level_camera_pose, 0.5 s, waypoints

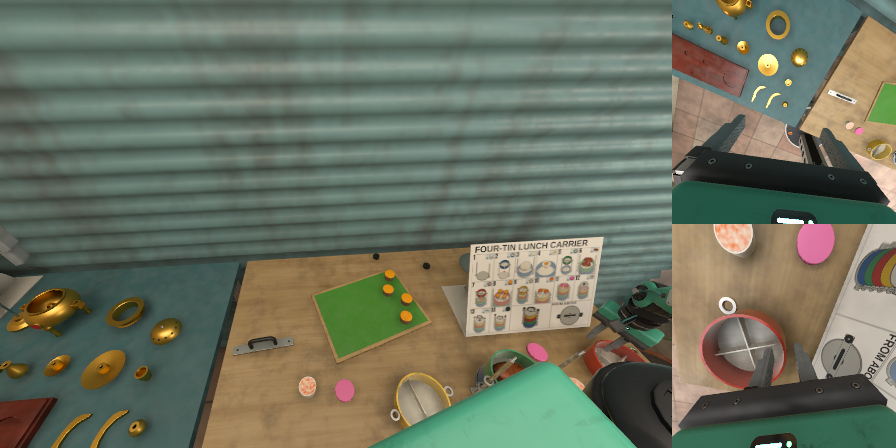R 758 719 331, -1 100 1, -49 -1 87, 30. L -548 286 242, 0 100 0, 94 0 34, 110. Base. Head -20 40. Camera 788, 0 65 76, 100 0 0
R690680333499600501451499587030 L363572311500600500594500534110 B500500500 E500500

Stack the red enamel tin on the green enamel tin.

R690687333500600500451500587030 L363572310500600500594500534110
